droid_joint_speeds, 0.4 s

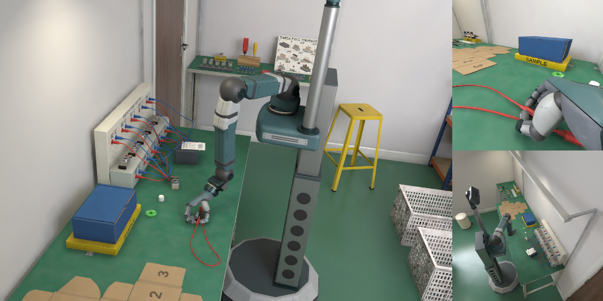R joints -58 74 111 -57 52, 303 457 797, -20 59 -79, 95 32 0, 3, tips 19 31 106, 19 55 108, 7 44 73. Torso joints 769. Base. Camera -4 1718 1824, 15 -87 -47, -97 -21 8

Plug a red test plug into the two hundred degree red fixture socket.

[-0.01, -0.20, -0.02, 0.53, -0.70, 1.00, -0.001, 0.003, 0.000, 0.000, -0.004, -0.001, 0.000, 0.001, -0.006, 0.000, 0.000, 0.000, 0.000]
